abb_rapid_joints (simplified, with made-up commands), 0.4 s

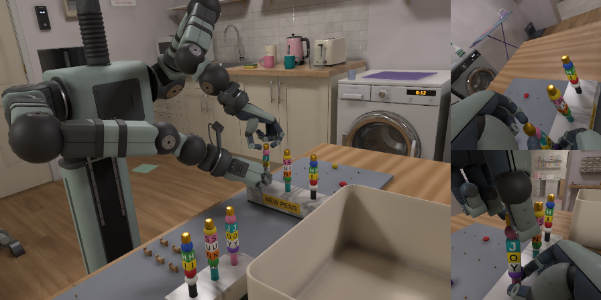R joints 88 23 79 97 22 23 -17, 541 104 67, -6 74 -67, 100 8 0, 2, tips 14 29 104, 13 49 105, 6 38 52, -8 36 47. L joints 135 1 47 100 70 -8 59, 543 114 141, 21 -14 -97, -53 -85 0, 11, tips 14 -22 90, 15 -56 91, 5 -36 62, -8 -34 56. Torso joints 643. Base. Camera 1003 -509 410, -65 69 -32, 74 67 -8
T_ROB_R: MoveAbsJ [88.4,23.0,78.9,97.5,22.3,23.0,-17.1], v10, fine, tool0;
T_ROB_R: g_MoveTo 1.9;
T_ROB_R: Set_thumb [13.7,28.9,104.4];
T_ROB_R: Set_index [13.2,48.8,105.3];
T_ROB_R: Set_middle [5.7,38.1,52.4];
T_ROB_R: Set_ring [-8.3,36.4,47.3];
T_ROB_L: MoveAbsJ [135.3,1.1,46.9,99.9,69.8,-7.9,59.2], v10, fine, tool0;
T_ROB_L: g_MoveTo 11.4;
T_ROB_L: Set_thumb [14.2,-22.1,90.2];
T_ROB_L: Set_index [14.5,-56.0,91.4];
T_ROB_L: Set_middle [4.6,-36.2,62.2];
T_ROB_L: Set_ring [-8.3,-33.8,55.6];
Set_torso [643.3];
Set_base [0.0,0.0,0.0];

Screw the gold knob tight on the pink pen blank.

T_ROB_R: MoveAbsJ [88.4,22.8,78.9,97.4,22.3,23.0,-17.0], v10, fine, tool0;
T_ROB_R: g_MoveTo 0.0;
T_ROB_R: Set_thumb [16.0,38.8,101.3];
T_ROB_R: Set_index [14.3,40.6,101.9];
T_ROB_R: Set_ring [-8.3,36.2,47.8];
T_ROB_L: MoveAbsJ [135.3,1.4,46.7,99.7,69.4,-7.6,58.4], v10, fine, tool0;
T_ROB_L: g_MoveTo 3.4;
T_ROB_L: Set_thumb [14.2,-27.2,90.5];
T_ROB_L: Set_index [14.7,-48.6,91.4];
T_ROB_L: Set_middle [5.7,-36.2,62.2];
T_ROB_L: Set_ring [-8.2,-33.8,55.8];
